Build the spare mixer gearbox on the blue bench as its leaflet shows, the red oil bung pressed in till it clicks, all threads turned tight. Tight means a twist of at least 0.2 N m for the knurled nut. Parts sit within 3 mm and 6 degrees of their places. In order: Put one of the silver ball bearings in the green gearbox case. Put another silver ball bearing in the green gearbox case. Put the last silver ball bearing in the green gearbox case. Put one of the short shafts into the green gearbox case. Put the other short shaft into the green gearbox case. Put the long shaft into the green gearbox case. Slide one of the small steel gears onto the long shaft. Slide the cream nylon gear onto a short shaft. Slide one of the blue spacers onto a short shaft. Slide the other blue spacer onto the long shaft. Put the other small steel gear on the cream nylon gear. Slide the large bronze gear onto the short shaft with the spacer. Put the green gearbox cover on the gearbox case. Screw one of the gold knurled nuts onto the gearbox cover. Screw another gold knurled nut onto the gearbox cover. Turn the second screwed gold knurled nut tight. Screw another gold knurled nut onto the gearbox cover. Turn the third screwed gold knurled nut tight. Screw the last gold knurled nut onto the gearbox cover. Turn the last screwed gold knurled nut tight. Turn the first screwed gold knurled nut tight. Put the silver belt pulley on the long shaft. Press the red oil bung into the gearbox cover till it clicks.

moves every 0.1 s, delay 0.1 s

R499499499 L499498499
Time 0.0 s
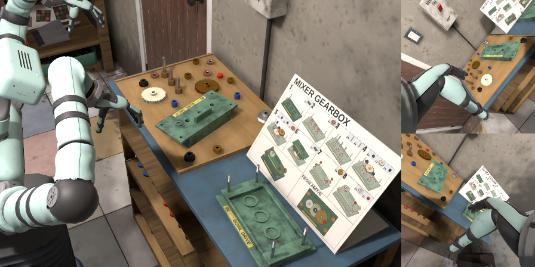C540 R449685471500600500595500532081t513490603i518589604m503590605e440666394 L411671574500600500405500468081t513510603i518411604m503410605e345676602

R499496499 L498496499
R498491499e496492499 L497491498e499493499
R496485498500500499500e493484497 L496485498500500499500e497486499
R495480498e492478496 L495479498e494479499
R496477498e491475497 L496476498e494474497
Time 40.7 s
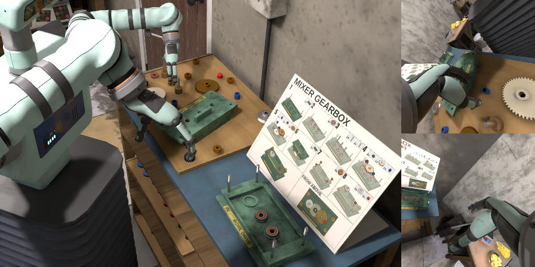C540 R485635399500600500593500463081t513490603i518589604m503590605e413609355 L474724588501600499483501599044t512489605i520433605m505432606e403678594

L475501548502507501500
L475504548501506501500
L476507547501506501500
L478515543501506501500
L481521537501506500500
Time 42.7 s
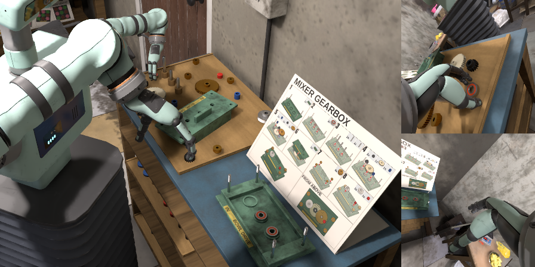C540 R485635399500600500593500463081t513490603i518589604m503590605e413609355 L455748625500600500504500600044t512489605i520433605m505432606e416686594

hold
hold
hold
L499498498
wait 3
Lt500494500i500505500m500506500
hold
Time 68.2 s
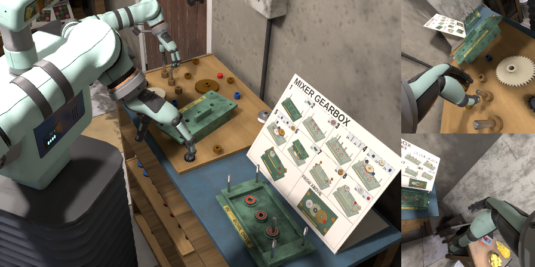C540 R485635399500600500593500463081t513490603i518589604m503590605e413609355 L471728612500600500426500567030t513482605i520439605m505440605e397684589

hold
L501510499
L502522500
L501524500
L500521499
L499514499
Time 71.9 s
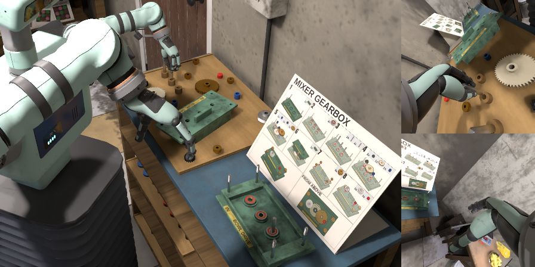C540 R485635399500600500593500463081t513490603i518589604m503590605e413609355 L473731610500600501427500568005t513469605i520452606m506451606e397686589

L518485456500508500500
L519487452499508500500m500503499
L520489451499508500500e513502504
L520490450499508500500e516504504
L520490450499509499500
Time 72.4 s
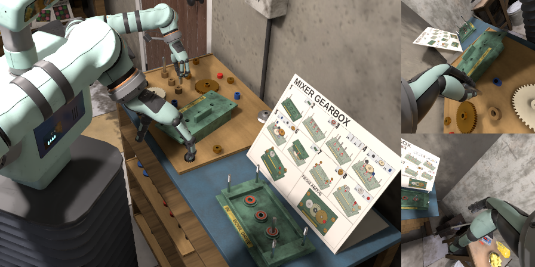C540 R485635399500600500593500463081t513490603i518589604m503590605e413609355 L483724587500600501438499578005t513469605i520452606m505451605e401684591

L520490451499509499500
L519491451499508500500
L520490450499508500500
L520490450500509499500
L520491450500509499500
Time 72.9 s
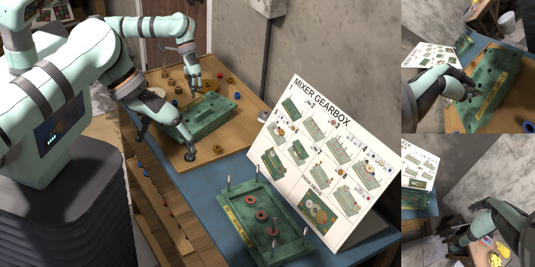C540 R485635399500600500593500463081t513490603i518589604m503590605e413609355 L495720560499600501451499587005t513469605i520452606m505451605e416683595

L520490450499508500500
L520490451499508500500e548497497
L519490451499508499500e549497493
L519490451499508499500
L520490450499509499500
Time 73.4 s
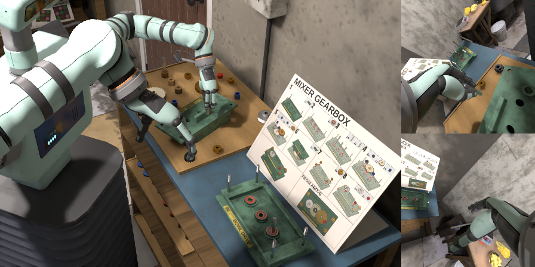C540 R486635399500600500593500463081t513490603i518589604m503590605e413609355 L507716533499600501465499594005t513469605i520452606m505451605e441679595

L521490451499509499500
L520490451499508499500e550502475
L520490451499508499500e548510469
L520489451499508499500e546513464
L520489450499508499500
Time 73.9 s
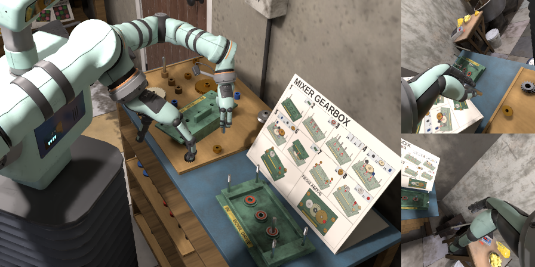C540 R486635399500600500593500463081t513490603i518589604m503590605e413609355 L518712506499600501481499598005t513469605i520452606m505451605e470678583

L520490450499508499500
L520490450499508499500
L520491450499509499500
L520495450500509498500
L520500450500508498500
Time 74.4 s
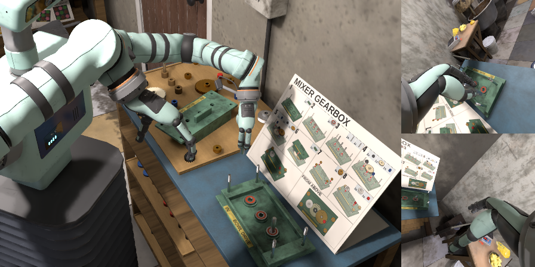C540 R486635399500600500593500463081t513490603i518589604m503590605e413609355 L530708479499600501497499600005t513469605i520452606m505451605e492682559

L519509452499508499500
L517520457499508499500t499494499
L513531466500508499500
L509540477500508498500
L504539487499506498500
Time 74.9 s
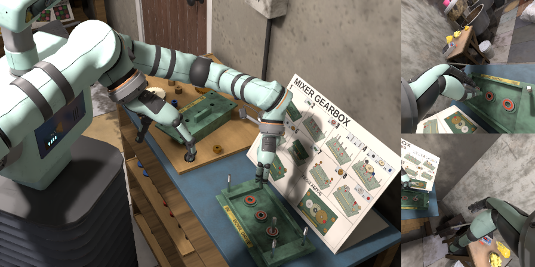C540 R486635399500600500593500463081t513490603i518589604m503590605e413609355 L540717455499600501513499599005t512469605i520453606m505451605e501686532

L501531495499504499500
L500520499500502499500
hold
L499500500
hold
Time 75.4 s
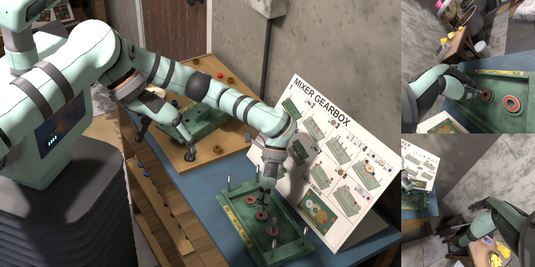C540 R485635399500600500593500463081t513490603i518589604m503590605e412609355 L542732451500600500520500598005t512469605i520453606m505451605e499692525

Lt501494498
L499498501
hold
L499498502
hold
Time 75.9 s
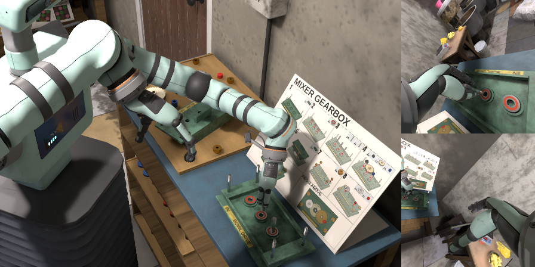C540 R485635399500600500593500463081t513490603i518589604m503590605e412609355 L542732451500600500520500598005t512469605i520453606m505451605e499692525

hold
hold
L498504500
L496509500
L497508500
L498506500
